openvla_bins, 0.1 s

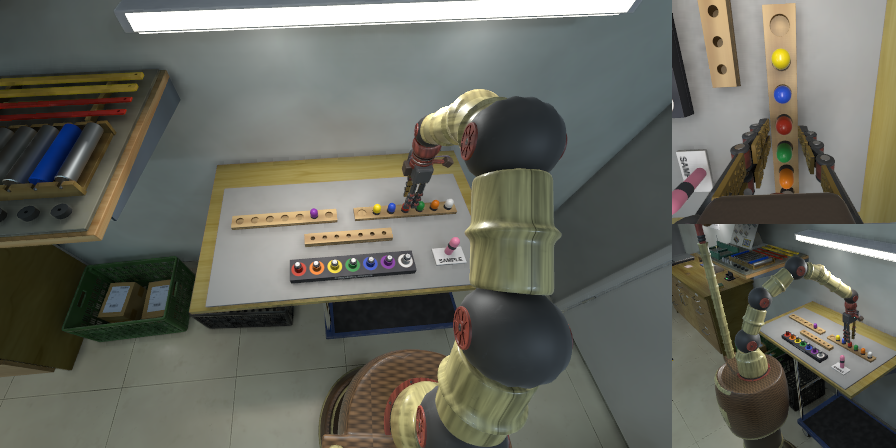R 248 -89 982, 0 55 83, -9 -83 55, 40. Camera 861, 0 -55 -83

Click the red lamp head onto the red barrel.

128 133 135 128 128 128 78
